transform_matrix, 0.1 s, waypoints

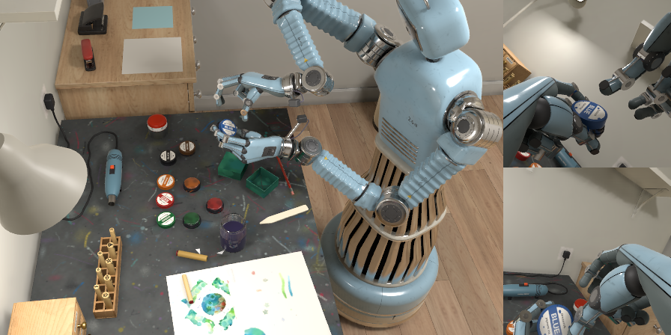R 541 -236 258, 43 -3 -90, 46 -85 25, 63, tips 16 49 128, 26 129 127, 7 129 127, -9 63 71, -21 61 62. L 561 -242 185, 26 -96 3, -92 -26 -28, 21, tips 17 -75 126, 28 -132 128, 6 -94 123, -10 -65 58, -22 -62 51. Camera 1113 693 1216, -38 -56 -74, -84 53 4
right matrix: 0.780 0.456 0.429 0.541 0.518 -0.855 -0.033 -0.236 0.352 0.248 -0.903 0.258; gripper: 0.063; thumb: 0.016 0.049 0.128; index: 0.026 0.129 0.127; middle: 0.007 0.129 0.127; ring: -0.009 0.063 0.071; little: -0.021 0.061 0.062
left matrix: -0.281 -0.923 0.264 0.561 -0.045 -0.262 -0.964 -0.242 0.959 -0.283 0.032 0.185; gripper: 0.021; thumb: 0.017 -0.075 0.126; index: 0.028 -0.132 0.128; middle: 0.006 -0.094 0.123; ring: -0.010 -0.065 0.058; little: -0.022 -0.062 0.051

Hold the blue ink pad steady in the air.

right matrix: 0.725 0.556 0.406 0.556 0.621 -0.783 -0.036 -0.224 0.298 0.278 -0.913 0.261; thumb: 0.016 0.049 0.127; index: 0.026 0.130 0.127; ring: -0.010 0.063 0.071; little: -0.020 0.061 0.062
left matrix: -0.226 -0.909 0.351 0.573 -0.145 -0.325 -0.934 -0.230 0.963 -0.262 -0.058 0.184; gripper: 0.007; thumb: 0.021 -0.095 0.120; index: 0.023 -0.094 0.122; little: -0.021 -0.062 0.051
